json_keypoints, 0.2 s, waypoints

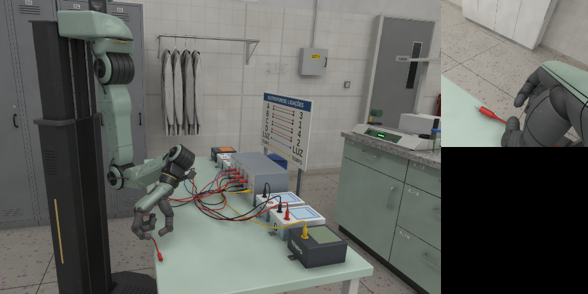R 351 -289 37, 23 -27 -94, -77 -64 0, 9, tips 22 36 129, 24 77 131, 8 52 90, -13 48 79. Base. Camera 680 -1023 528, -18 95 -25, 98 20 3
{"arm": {"points": [323.8, -256.7, 149.6, 362.2, -279.9, 37.3, 339.8, -298.7, 37.3], "thumb": [22.3, 36.4, 128.9], "index": [23.5, 76.9, 130.8], "middle": [7.5, 52.5, 89.6], "ring": [-13.5, 48.4, 79.3]}, "base": [0.0, 0.0, 0.000]}

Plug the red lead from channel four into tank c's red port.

{"arm": {"points": [344.9, -283.0, 125.4, 383.3, -306.2, 13.2, 360.7, -325.3, 13.3], "thumb": [22.4, 35.5, 129.1], "index": [23.3, 77.2, 130.4], "middle": [7.5, 52.4, 89.3], "ring": [-13.5, 47.8, 78.5]}, "base": [0.4, 0.0, 0.000]}
